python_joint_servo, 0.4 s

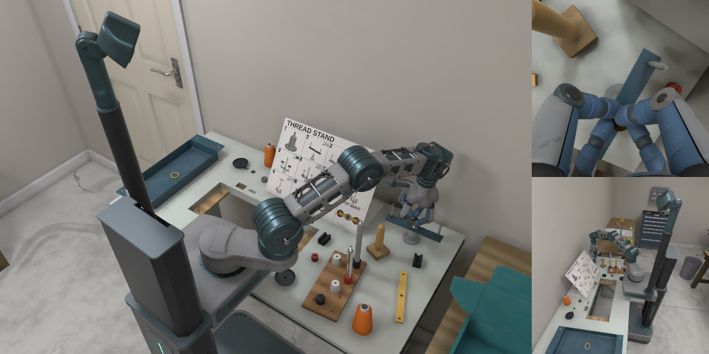R joints 64 -36 59 54 -18 73 2, 587 -338 105, -6 13 -99, 97 -23 -9, 18, tips 0 -13 150, 3 0 145, 0 24 157, -25 0 157. Torso joints 580. Base. Camera -483 -707 1206, 56 52 -65, 64 -76 -7
arm.servo_j([1.109, -0.620, 1.021, 0.939, -0.310, 1.279, 0.043])
arm.gripper.move(0.018)
arm.move_thumb(0.000, -0.013, 0.150)
arm.move_index(0.003, 0.000, 0.145)
arm.move_middle(0.000, 0.024, 0.157)
arm.move_ring(-0.025, 0.000, 0.157)
torso.move(0.580)
base.move(0.000, 0.000, 0.000)

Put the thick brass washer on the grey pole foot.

arm.servo_j([1.116, -0.632, 1.039, 0.943, -0.288, 1.256, 0.025])
arm.gripper.move(0.014)
arm.move_thumb(0.000, -0.018, 0.153)
arm.move_index(0.012, 0.000, 0.150)
arm.move_middle(0.000, 0.007, 0.149)
arm.move_ring(-0.007, 0.000, 0.149)
